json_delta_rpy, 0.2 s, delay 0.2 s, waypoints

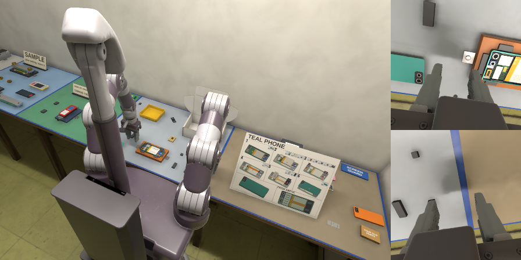R 397 -143 62, 1 -1 -100, 0 -100 1, 53. L 400 312 69, 0 -1 -100, 0 -100 1, 40. Base. Camera -364 -324 1008, 70 25 -67, 40 -91 8

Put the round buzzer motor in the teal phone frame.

{"right": {"position": {"x": 92.1, "y": 58.6, "z": 0.0}, "rotation": {"roll": 0.3, "pitch": 0.3, "yaw": 0.0}, "grip": 0.37}, "left": {"position": {"x": -1.2, "y": 2.8, "z": -0.1}, "rotation": {"roll": 0.3, "pitch": 0.2, "yaw": 0.0}}, "base": {"forward": 0.3, "left": -0.2, "turn_left": 0.0}}
